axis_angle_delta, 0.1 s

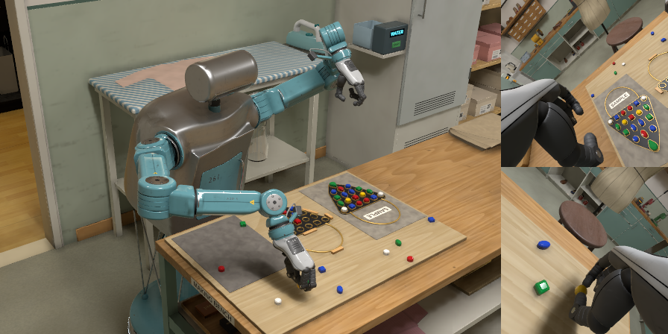R 664 -279 860, 1 0 -100, 95 -31 0, 5, tips 18 32 107, 18 59 108, 7 44 68. L 451 292 1115, 0 -1 -100, -98 19 0, 21, tips 16 -22 107, 17 -72 108, 6 -44 74. Base. Camera 1322 -1333 1842, -54 70 -46, 79 62 1

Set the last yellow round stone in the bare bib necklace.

right position: -3.1 5.3 0.4; rotation: 0.09 0.99 0.11 0.1; gripper: 0.0; thumb: 0.0 0.3 -0.2; index: 0.1 -0.5 -0.3; middle: 0.0 0.0 -0.2
left position: 0.0 0.0 0.0; gripper: 2.1; thumb: 0.0 0.0 0.0; index: -0.1 0.0 0.0; middle: 0.0 0.0 -0.1
base: 0.0 0.0 0.0
